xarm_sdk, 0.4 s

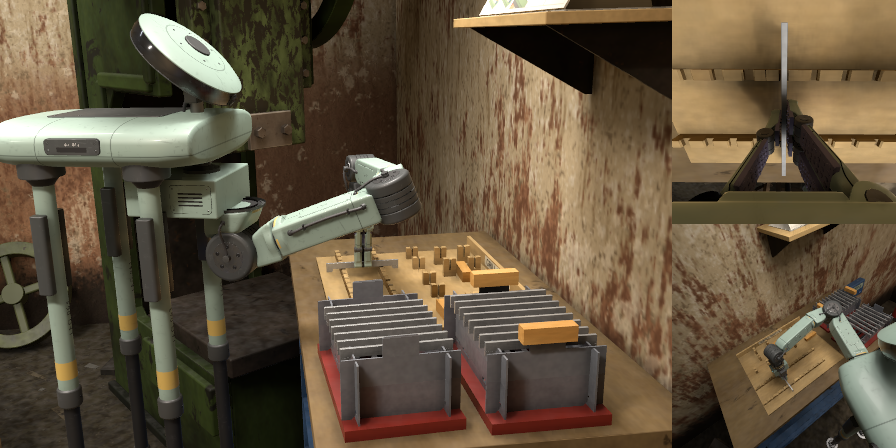R 433 354 52, 0 0 -100, 32 -95 0, 5. Base. Camera 775 -1408 630, -22 94 -26, 98 22 -3
arm.set_servo_cartesian([432.6, 353.9, 51.8, 179.9, 0.2, 18.6])
arm.set_gripper_position(38)
base.move(0.0, 0.0, 0.0)

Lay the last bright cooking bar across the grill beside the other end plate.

arm.set_servo_cartesian([438.5, 327.7, 129.9, 179.9, 0.2, 18.6])
arm.set_gripper_position(0)
base.move(-0.2, -0.2, 0.0)
